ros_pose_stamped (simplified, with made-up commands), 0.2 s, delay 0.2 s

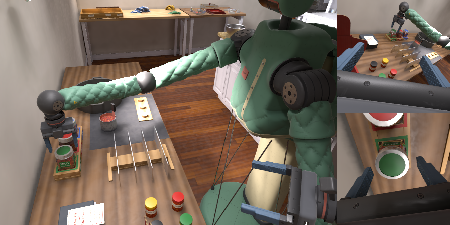R 952 80 132, 1 0 -100, -98 -20 -1, 85. L 415 548 358, 79 -59 -18, -57 -81 14, 110. Base. Camera 670 857 784, -16 -82 -56, -98 17 2
right_pose: {position: {x: 0.9518, y: 0.0799, z: 0.1317}, orientation: {x: -0.774, y: 0.633, z: -0.005, w: 0.002}}
right_gripper: {position: 0.0855}
left_pose: {position: {x: 0.4154, y: 0.5476, z: 0.3581}, orientation: {x: 0.745, y: -0.189, z: 0.590, w: 0.246}}
left_gripper: {position: 0.1100}
base: {forward: 0.0000, left: 0.0000, turn_left: 0.000}

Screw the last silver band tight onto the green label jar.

right_pose: {position: {x: 0.8971, y: 0.0352, z: 0.1775}, orientation: {x: -0.771, y: 0.631, z: -0.052, w: 0.059}}
left_pose: {position: {x: 0.4147, y: 0.5463, z: 0.3589}, orientation: {x: 0.745, y: -0.190, z: 0.591, w: 0.246}}
